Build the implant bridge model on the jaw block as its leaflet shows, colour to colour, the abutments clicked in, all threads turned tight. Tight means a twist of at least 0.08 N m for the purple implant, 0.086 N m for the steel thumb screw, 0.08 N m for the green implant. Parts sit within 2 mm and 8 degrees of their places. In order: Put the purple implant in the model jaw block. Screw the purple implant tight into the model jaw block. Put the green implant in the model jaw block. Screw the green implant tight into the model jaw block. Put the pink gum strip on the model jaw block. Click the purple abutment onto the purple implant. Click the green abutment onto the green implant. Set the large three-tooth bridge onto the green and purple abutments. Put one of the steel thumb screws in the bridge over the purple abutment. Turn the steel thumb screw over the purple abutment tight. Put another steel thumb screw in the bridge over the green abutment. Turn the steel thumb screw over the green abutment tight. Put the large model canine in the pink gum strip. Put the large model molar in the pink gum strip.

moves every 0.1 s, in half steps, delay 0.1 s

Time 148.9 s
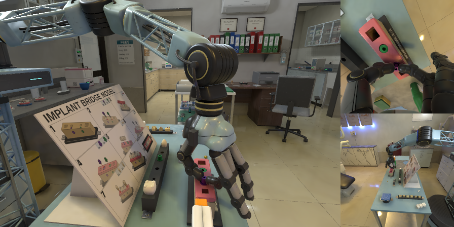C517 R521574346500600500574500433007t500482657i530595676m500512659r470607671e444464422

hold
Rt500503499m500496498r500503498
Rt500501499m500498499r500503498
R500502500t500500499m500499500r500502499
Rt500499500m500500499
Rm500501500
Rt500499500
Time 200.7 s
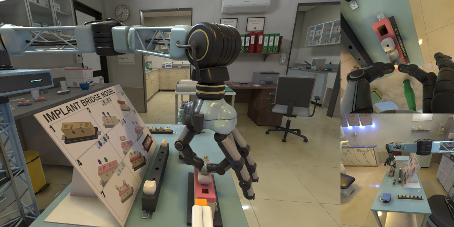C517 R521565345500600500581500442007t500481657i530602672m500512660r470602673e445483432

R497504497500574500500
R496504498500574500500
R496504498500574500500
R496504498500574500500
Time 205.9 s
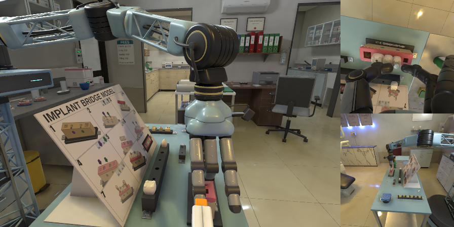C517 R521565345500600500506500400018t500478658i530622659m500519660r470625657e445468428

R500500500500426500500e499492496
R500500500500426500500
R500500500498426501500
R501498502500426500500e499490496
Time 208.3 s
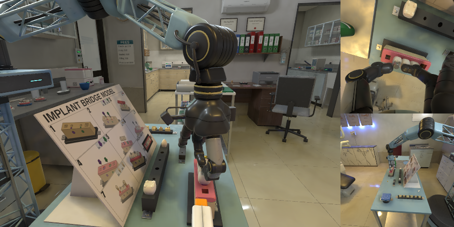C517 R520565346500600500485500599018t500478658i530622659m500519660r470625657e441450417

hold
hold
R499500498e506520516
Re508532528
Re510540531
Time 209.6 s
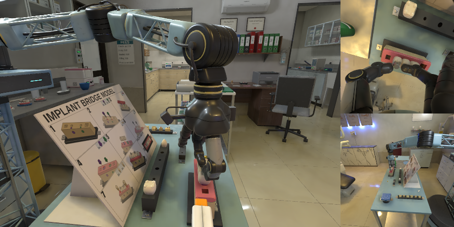C517 R520565346500600500486500599018t500478658i530622659m500519660r470624657e445471430

Re502554514
Re502558511
hold
hold
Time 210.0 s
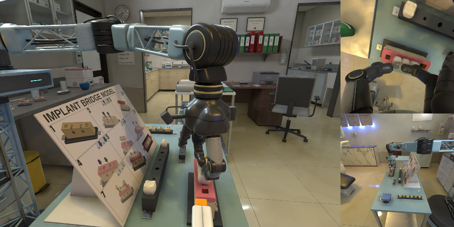C517 R521565346500600500486500599018t500478658i530622659m500519660r470624657e445482433

R500500500
Re501538502
Re501538502
hold
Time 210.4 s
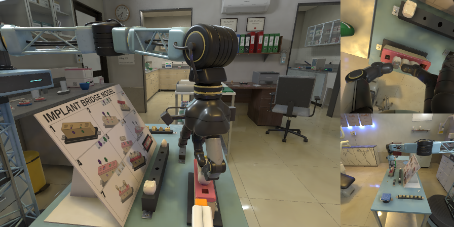C517 R521565346500600500486500599018t500478658i530622659m500519660r470624657e445483433

hold
R497498500500502500500t500502500i500502498m500498500
R496500498500504500500t500505500m500495500
R499502498500512500500
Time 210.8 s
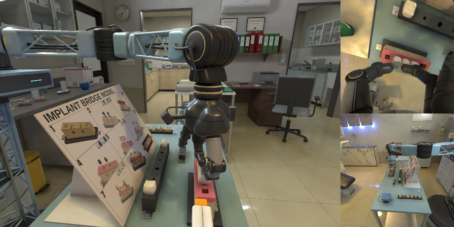C517 R520565346500600500486500599017t500479658i530622659m500519660r470624657e445488434

R499500498500524500500t500499500i500503497m500495500
R500500500500544500500m500495500e500502500
R501502502500562500500t500499500m500499500
R500502500500572500500t500502499i500502499m500497498r500498502
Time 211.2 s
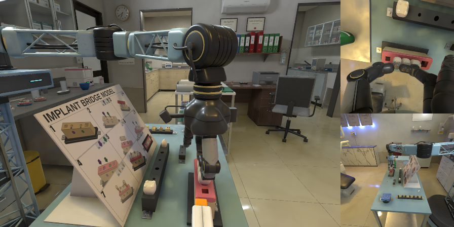C517 R520565346500600500505500600010t500480658i530621660m500514660r470624657e445488434

R502502499500574500500t500503499i500498502r500494505
R502502499500574500500t500504499i500495504m500496498r500492507
R503502497500574500500i500493506r500492506
R500502497502572499500i500494505r500493505
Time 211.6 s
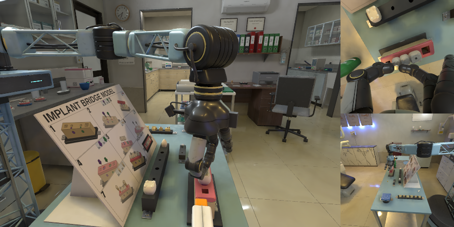C517 R521566346500600500557500582009t500481657i530619662m500513660r470619662e445486433

R500502497502572499500i500495503r500495504
R500502497500574500500i500498502r500494504
R502502496500574500500
R500502497500572500500r500499501
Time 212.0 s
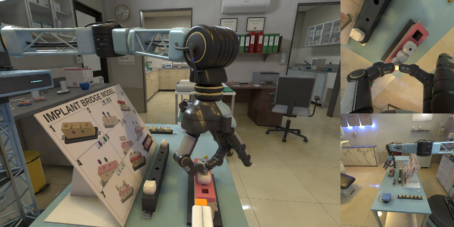C517 R521566346500600500592500540009t500482657i530610669m500514660r470612668e445484433

R500502497500572500500i500501499r500498501
R500502497500574500500i500499501r500499501
R500502497500574500500i500498501r500500499
R499502498502572499500r500500499
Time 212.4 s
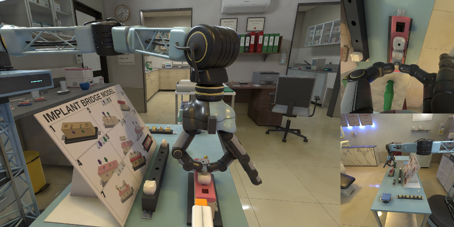C517 R521566346500600500599500486009t500482657i530612667m500514660r470608670e445482432

R499504498502572499500
R499504498500574500500i500497502r500495502
R499504498500574500500i500496503r500495503
R499504498500572500500
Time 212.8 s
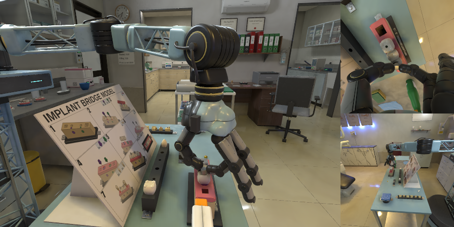C517 R521566345500600500577500436009t500482657i530610669m500513660r470607670e445481431

R499504498500572500500i500499500
R500504500500572500500i500501499
R498504501500574500500
R497504500500574500500i500498501
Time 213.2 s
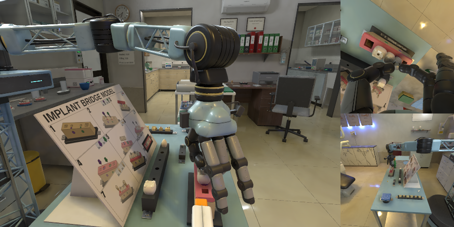C517 R521566345500600500532500405009t500482657i530607671m500513660r470603672e445480431

R497504500500572500500
R497504500500572500500
R498504501500574500500i500497501
R498504501500574500500
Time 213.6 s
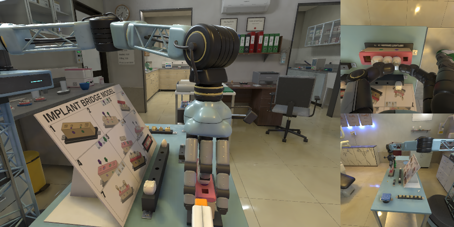C517 R520566345500600500477500403009t500482657i530605671m500513660r470603672e445479431

R498504501500572500500
R498504501500572500500
R498504501500574500500
R498504501500574500500
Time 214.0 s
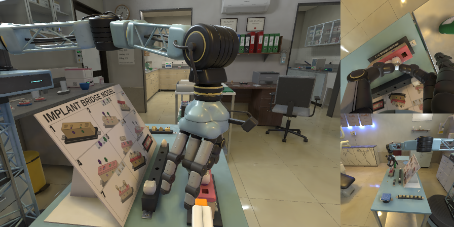C517 R520566345500600500429500429009t500482657i530602672m500513660r470603672e445478431

R498504501500572500500
R500504503500572500500
R500504503500574500500
R500504503500574500500
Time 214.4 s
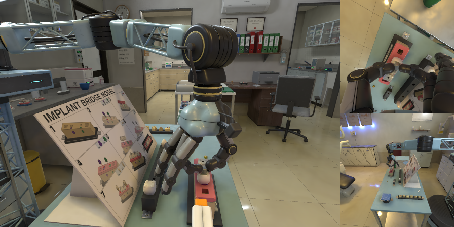C517 R520566345500600500403500477009t500482657i530602672m500513660r470603672e445477431

R500504503500572500500
R500504503500572500500
R500504503500568500500
R500504503500542500500
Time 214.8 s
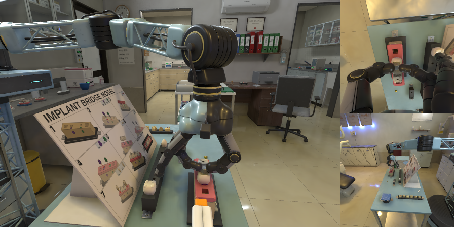C517 R520566346500600500405500532009t500482657i530602672m500513660r470603672e445476431

R500504503500516500500
hold
Re502602514
hold
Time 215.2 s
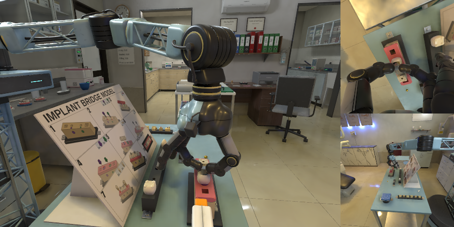C517 R520566346500600500414500550009t500482657i530602672m500513660r470603672e445476432

hold
R501502502t500502499m500497499
Rt500501500m500499500
R501500502t500499500m500501500
